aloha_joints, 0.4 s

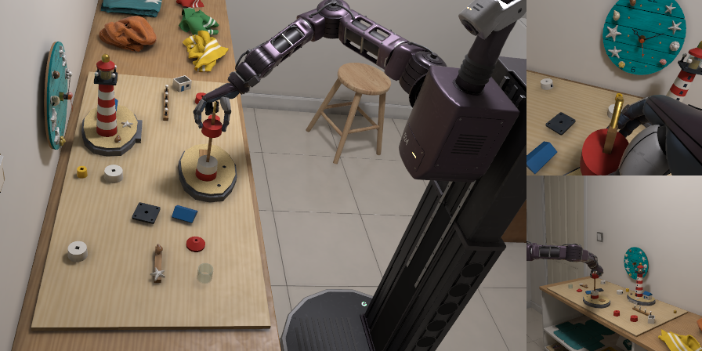R joints 96 59 -113 100 66 -30 77, 570 -194 203, 7 49 -87, 99 -16 -1, 46, tips 13 7 105, 20 65 105, 5 66 105, -8 35 47, -18 35 43. Torso joints 713. Base. Camera 710 952 1032, -20 -74 -64, -98 11 17
[1.684, 1.029, -1.974, 1.752, 1.150, -0.522, 1.338, 0.57, 0.013, 0.007, 0.105, 0.020, 0.065, 0.105, 0.005, 0.066, 0.105, -0.008, 0.035, 0.047, -0.018, 0.035, 0.043, 0.713, 0.000, 0.000, 0.000]

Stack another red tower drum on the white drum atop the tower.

[1.446, 0.980, -1.921, 1.649, 0.907, -0.403, 1.476, 0.38, 0.014, 0.019, 0.104, 0.020, 0.059, 0.104, 0.005, 0.059, 0.104, -0.008, 0.035, 0.047, -0.018, 0.036, 0.043, 0.713, 0.000, 0.000, 0.000]
